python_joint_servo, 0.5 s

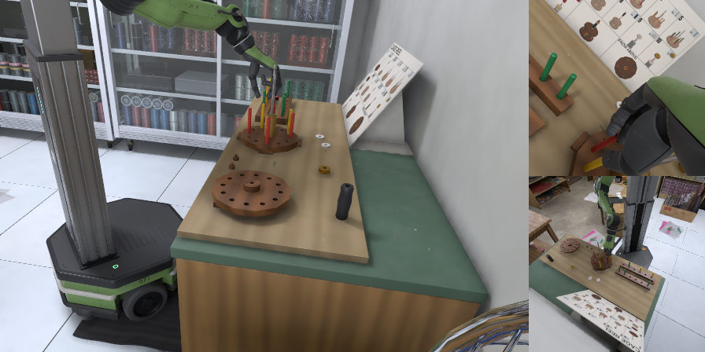R joints -20 33 104 -56 48, 367 -389 875, -2 -8 -100, 86 -51 2, 16, tips 15 31 124, 24 63 125, 6 62 126, -10 41 66. Torso joints 872. Base. Camera -275 -1229 1169, 55 69 -48, 80 -59 7
arm.servo_j([-0.356, 0.577, 1.809, -0.972, 0.845])
arm.gripper.move(0.016)
arm.move_thumb(0.015, 0.031, 0.124)
arm.move_index(0.024, 0.063, 0.125)
arm.move_middle(0.006, 0.062, 0.126)
arm.move_ring(-0.010, 0.041, 0.066)
torso.move(0.872)
base.move(0.000, 0.000, 0.000)

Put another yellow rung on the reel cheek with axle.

arm.servo_j([-0.135, 0.351, 1.813, -1.129, 0.572])
arm.gripper.move(0.017)
arm.move_index(0.023, 0.063, 0.125)
arm.move_middle(0.006, 0.063, 0.125)
